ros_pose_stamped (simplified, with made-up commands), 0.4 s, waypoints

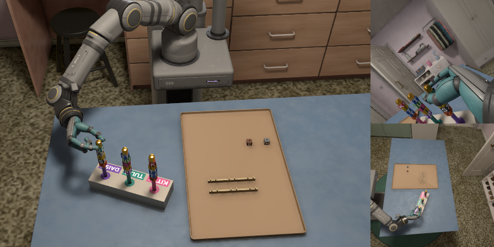R 603 -248 1013, 47 88 -6, 88 -47 -1, 9, tips 13 24 104, 13 54 105, 5 36 62. Base. Camera 1371 -81 1852, -70 5 -71, 8 100 0
pose: {position: {x: 0.6033, y: -0.2479, z: 1.0128}, orientation: {x: -0.625, y: -0.372, z: -0.588, w: 0.355}}
gripper: {position: 0.0089}
thumb: {thumb_x: 0.0125, thumb_y: 0.0238, thumb_z: 0.1042}
index: {index_x: 0.0129, index_y: 0.0544, index_z: 0.1054}
middle: {middle_x: 0.0052, middle_y: 0.0362, middle_z: 0.0624}
base: {forward: 0.0000, left: 0.0000, turn_left: 0.000}

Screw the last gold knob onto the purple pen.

pose: {position: {x: 0.6036, y: -0.2470, z: 1.0159}, orientation: {x: -0.684, y: -0.236, z: -0.654, w: 0.220}}
gripper: {position: 0.0000}
thumb: {thumb_x: 0.0134, thumb_y: 0.0304, thumb_z: 0.1032}
index: {index_x: 0.0138, index_y: 0.0453, index_z: 0.1038}
middle: {middle_x: 0.0052, middle_y: 0.0362, middle_z: 0.0604}
